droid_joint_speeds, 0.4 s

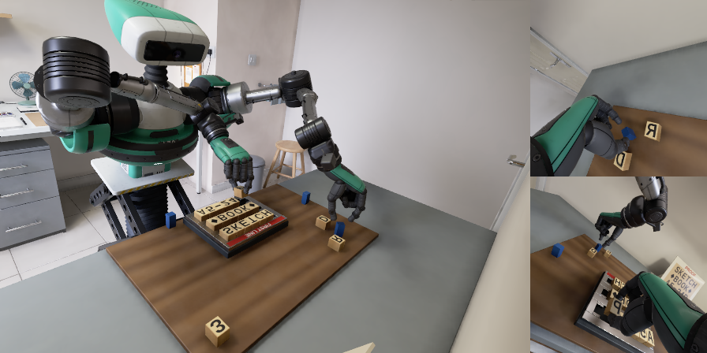R joints 131 14 -102 128 63 -90 117, 406 58 80, 22 0 -98, 98 0 22, 14, tips 15 26 124, 16 65 125, 6 45 62, -10 42 56, -22 41 51. L joints 126 30 -115 85 74 -84 100, 644 180 67, 1 0 -100, -71 -71 0, 15, tips 15 -25 125, 16 -68 125, 6 -44 74, -10 -40 66, -22 -39 59. Torso joints 170. Base. Camera 910 -423 429, -60 68 -41, 71 69 10

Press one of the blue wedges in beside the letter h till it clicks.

[-0.03, -0.09, -0.05, -0.05, 0.00, -0.06, 0.03, 1.00, 0.000, 0.000, 0.000, 0.000, 0.000, 0.000, 0.000, 0.000, 0.000, 0.000, 0.000, 0.000, 0.000, 0.000, 0.000, -0.04, -0.05, 0.00, -0.05, 0.00, -0.05, 0.11, 0.84, 0.000, 0.000, 0.000, 0.000, 0.000, 0.000, 0.000, 0.000, 0.000, 0.000, 0.000, 0.000, 0.000, 0.000, 0.000, 0.000, 0.000, 0.000, 0.000]
